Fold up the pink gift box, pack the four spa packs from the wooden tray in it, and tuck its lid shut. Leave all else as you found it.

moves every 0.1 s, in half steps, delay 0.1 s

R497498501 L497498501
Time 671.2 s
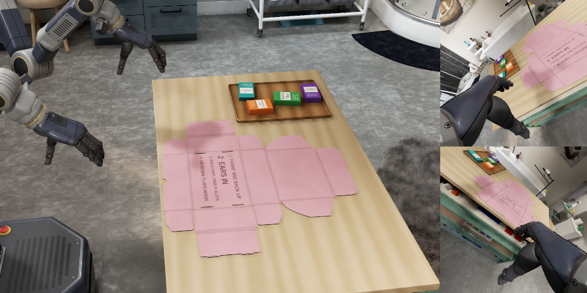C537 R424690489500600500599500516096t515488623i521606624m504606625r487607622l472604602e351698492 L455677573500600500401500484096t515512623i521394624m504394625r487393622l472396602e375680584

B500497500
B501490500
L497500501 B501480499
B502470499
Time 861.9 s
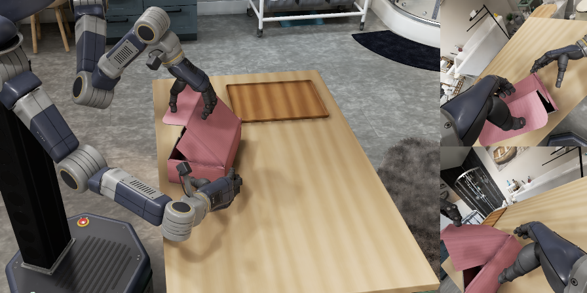C537 R505712500477538590597500524096t515490624i521603625m504604626r487604622l472603603e428698490 L491681526486599502402486511063t515492625i521414626m504414625r487414621l472412610e424682552

R497502537500490500500 Le495496497
R496500528500492500500 Lt500498499
R496498517 L496506502499500497500e485500497
L496510502499500494500e478506500
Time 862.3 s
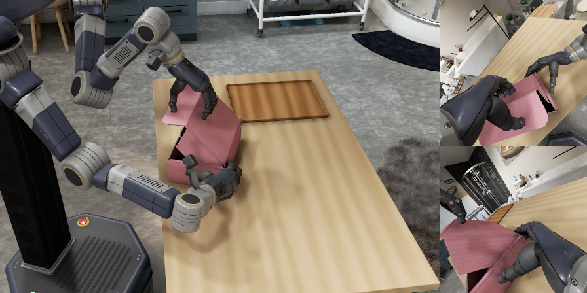C537 R504712507471537588595500532096t515490624i521604625m504604626r487604622l472603603e429698492 L491681526487599502402486511063t515492624i521414626m504414625r487414621l472412610e423681552

L497516501498498492500e480516508
L497520501499498487500
L500520500499498487500t501498501
L503518499499498487500
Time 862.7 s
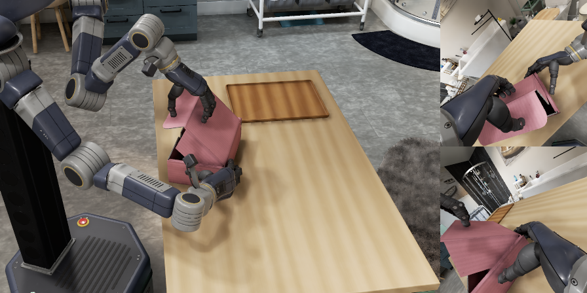C537 R504712507471537588595500532096t515490624i521604625m504604626r487604622l472603603e429698493 L490684526493600501401493510064t514493624i521414626m504414625r487414621l472412610e419684553

L503518499498500484500t502496501
L504516501497500483500
L506516499498500484500t503493501
L506518499499500487500
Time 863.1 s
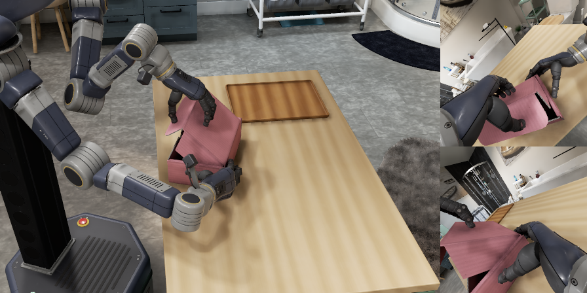C537 R504712507471537588595500531096t515490624i521604625m504604626r487604622l472603603e429698493 L492688526503600500401503510066t514495624i521414626m504414625r487414621l472412610e416690557

Ri500498500 L504520501498500489500t504492500
L504520501498500489500
L506520499499500490500t504493500
Ri500497501 L504518501498500492500
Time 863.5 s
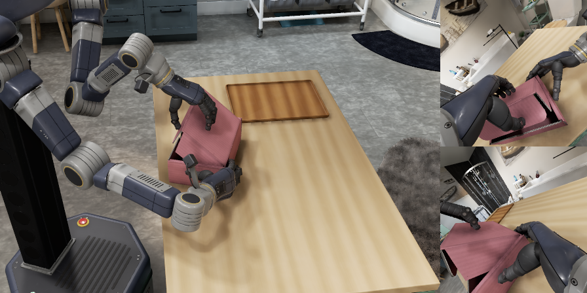C537 R504712507471537588595500531096t515490624i521604624m504604626r487604622l472603603e429698493 L493691525511599499401511510062t515492624i521414626m504414625r487414621l472412610e414695562

Ri500495502
Ri500492503
Ri500492502
R498500503i500491502
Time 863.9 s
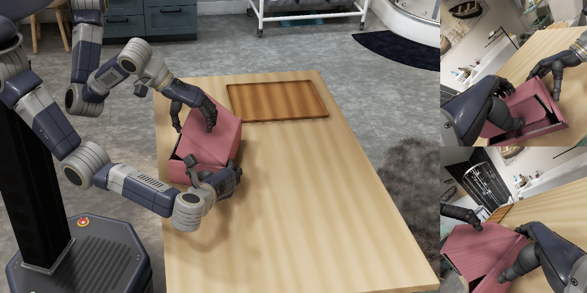C537 R504712507471537588595500531096t515490624i521603625m504604626r487604622l472603603e429698493 L493693525514599499401514510062t515492624i521414626m504414625r487414621l472412610e414697564

Ri500491502 L500502500
Ri500491502 L499506502499496497500
Ri500490502 L497510501499494494500
Ri500489503 L494514501500492493500
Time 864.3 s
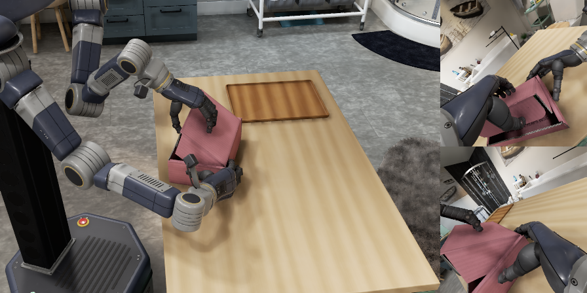C537 R505712507471537588595500531096t515490624i521602625m504604626r487604622l472603603e429698493 L493694525514599499401514508062t516492624i521414626m504414625r487414621l472412610e414698564

Ri500489503 L493514503500492493500t501495501
Ri500488503 L493514503500494493500
Ri500488502 L493516503498498492500
L492516504498500492500t501498500r500502500l500502500
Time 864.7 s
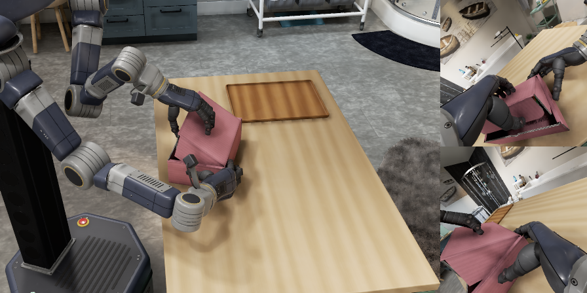C537 R505712507472537588595500531096t515490624i521600626m504604626r487604622l472603603e429698493 L492696525521598499402521504063t515492625i521414626m504413625r487414621l472412610e411701568

Ri500490502 L492516504500500493500t501495500i500502500m500502500r500505500l500505500
L493516503t501493499i500503500
L493514503501500503500r500501500
L491514503500500512500t500493500
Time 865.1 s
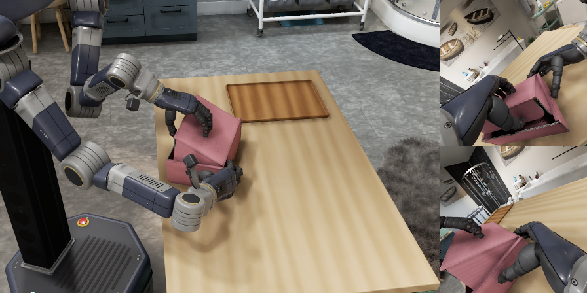C537 R505712507472537588595500531096t515490624i521598626m504604626r487604622l472603603e429698493 L491699525524597500403524505062t515491624i521415626m504413625r487416622l472417610e410704572

L491516503500498519500
L493516503500498522500
Ri500493501 L496514502500500522500t501494500
L498514503500500522500t501492500i500503500r500501500
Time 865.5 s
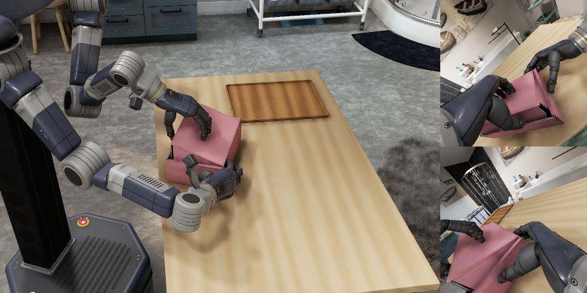C537 R505712507472537588595500531096t515490624i521598626m504604626r487604622l472603603e429698493 L489700526514599500401514504065t514493625i521415626m504411625r487417621l472417610e411702569

L499514502502500523500t502490499m500505500r500501500
L499516502501500524500t502489499i500504500
L501516503501500524500t502488499m500506500r500502500e509476475
L502516501500500522500
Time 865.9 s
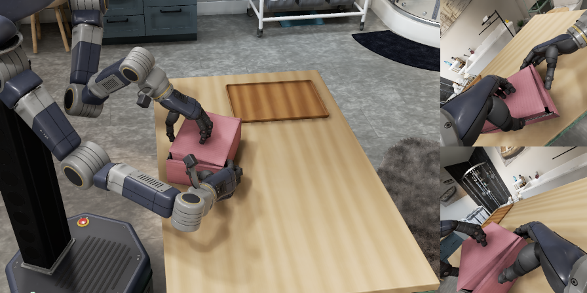C537 R505712507471537588595500531096t515490624i521598626m504604626r487604622l472603603e429698493 L489703526498600501400498504061t514491624i521416625m504413625r487418622l472417610e413697564

L502514501501500517500t501492500l500502500
Ri500494501 L499510502t500508501i501497500m500498501r500496500l500495500
L496510502i501495500r500495500
L496510502499500504500i501494500m500498500
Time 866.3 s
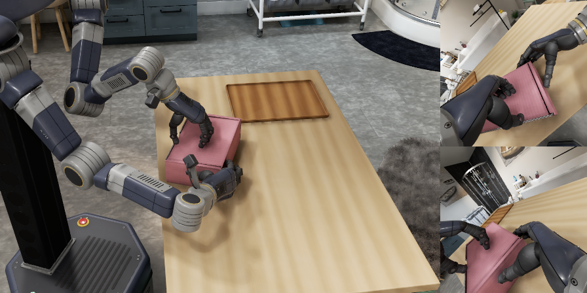C537 R505712507471537588595500531095t515490624i521596627m504604626r487604622l472603603e429698493 L489704526491600501400491504057t515489625i520418625m504416625r487416622l472413610e414696562

L498512503i501494500
L499512502m500499500
Li501494500
Lm500498501
Li502493501
R496500502t500498499i501495501m500502499r500502500l500501499 L499510502t500504500i502488500m500494501r500496500l500496499
R496500495499500502500m500502500r500503500 L497498501501500503500t500513500i502478499m501483501r500488500l500489496
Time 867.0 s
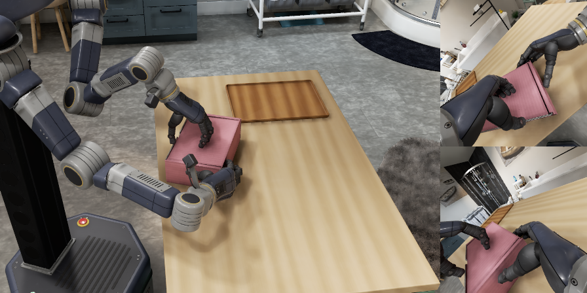C537 R504712507471537588595500531096t515490623i521597626m504604625r487605622l472603603e429698492 L489704526491600500400491504062t515493625i521417626m504415625r487413622l472411609e414696562

R495500485499502502500i501495501m500502500 L498486499502500501500t500520498i502470495m501475499r500480500l500486494
R494496477500506500500i500496501 L498472499501500498500i501480495m501474497l500489495
R491492470498508499500 L496458502499500497500i499496499m500489498l500493496
R484486466498512499500i499505499 L496454514498502496500i499504502m499502500
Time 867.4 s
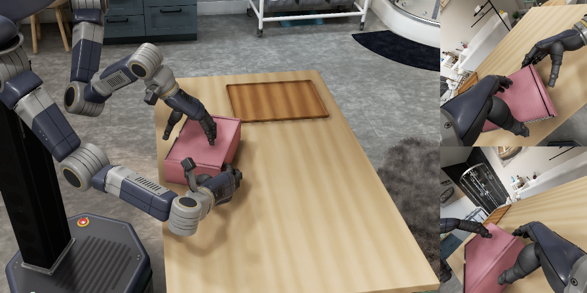C537 R504712503474537589596500528096t515488623i522593627m504606625r487607622l473601604e428698492 L489700525492600501400492504096t515511623i523388621m505388624r487394622l472398604e414694561

R480480461500514500500i500511497 L499456531499504494500i499506503
R472472451500518500500i500511497e473516487 L504456545501506496500m500505501
R466462439500522500500i500508498 L505454558501508496500m500502501l499498499
R459458435500524500500 L506454564499508494500
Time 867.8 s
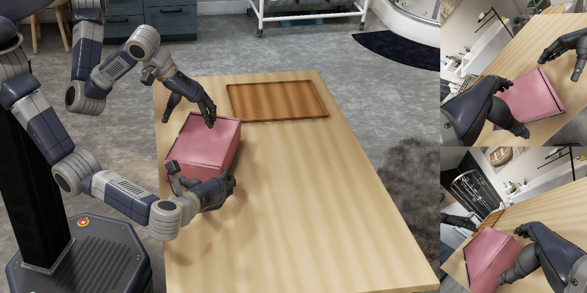C537 R499706491487538592599500513096t515488623i521605624m504606625r487607622l473601604e422702489 L489689534496600501400496508096t515513623i521394624m504393625r487393622l473397603e417692559

R458456437500524500500 L505458565499508494500e513492494
R461462446500522500500 L505464558501508496500e503484488
R470470459500516500500 L505470547501506496500e498478484
R484484477500508500500 L501484527e498486489
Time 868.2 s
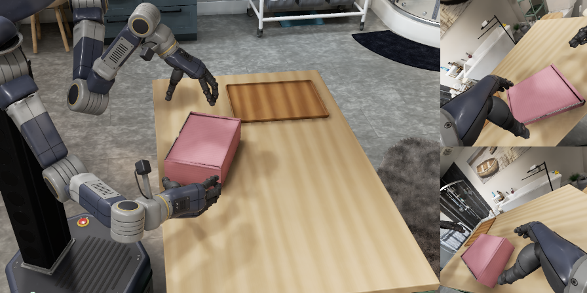C537 R492699479502538592600500498096t515488623i521606624m504606625r487607622l473601604e418704488 L491682545500600500401500514096t515512623i521395624m504393625r487393622l472395602e418691558

L501496510500502500500
hold
L499500502
hold
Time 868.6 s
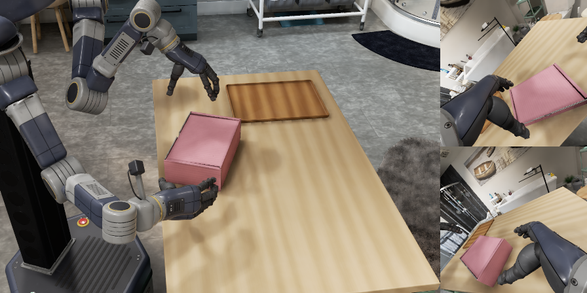C537 R491698477503538592600500496096t515488623i521606624m504606625r487607622l473601604e417704487 L491681547500600500401500515096t515512623i521395624m504393625r487393622l472395602e418689556

R498496503
hold
hold
hold
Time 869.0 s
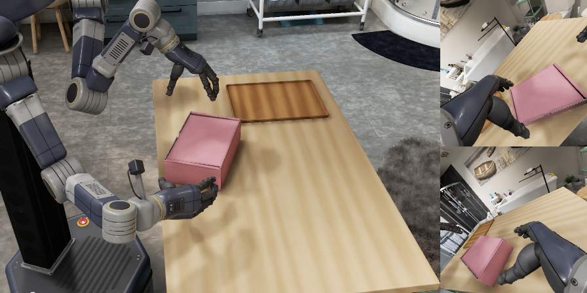C537 R491697477503538592600500496096t515488623i521606624m504606625r487607622l473601604e417704487 L491681547500600500401500515096t515512623i521395624m504393625r487393622l472395602e418689557

hold
hold
hold
hold
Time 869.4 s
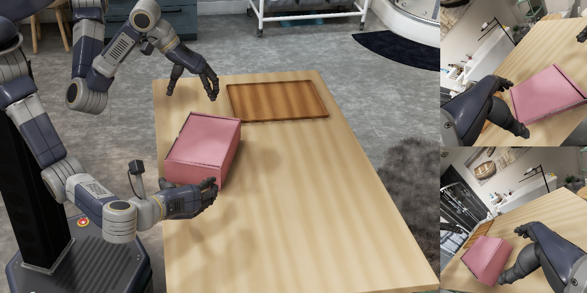C537 R491697477503538592600500496096t515488623i521606624m504606625r487607622l473602604e417704487 L491681547500600500401500515096t515512623i521395624m504393625r487393622l472395602e418689557

hold
hold
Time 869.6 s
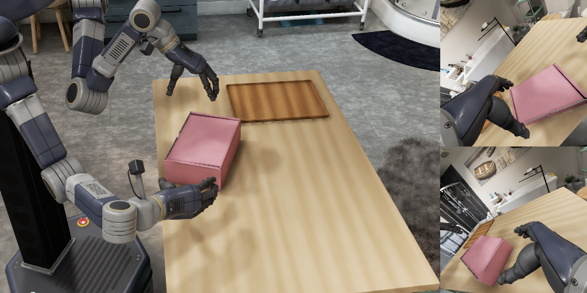C537 R491697477503538592600500496096t515488623i521606624m504606625r487607622l472602604e417704487 L491681547500600500401500515096t515512623i521395624m504393625r487393622l472395602e418689557

hold
hold
hold
hold
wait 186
done
